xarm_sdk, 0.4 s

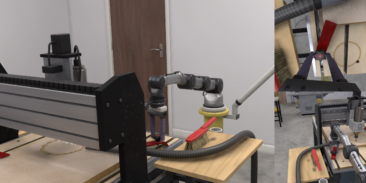R 653 30 927, 3 0 -100, -19 -98 0, 45. Camera 1885 838 1468, -79 -58 -22, -58 81 -5
arm.set_servo_cartesian([652.6, 30.1, 927.4, -179.9, -1.6, -10.7])
arm.set_gripper_position(481)

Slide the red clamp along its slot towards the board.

arm.set_servo_cartesian([658.0, 29.8, 928.4, -178.2, -2.6, -27.8])
arm.set_gripper_position(374)
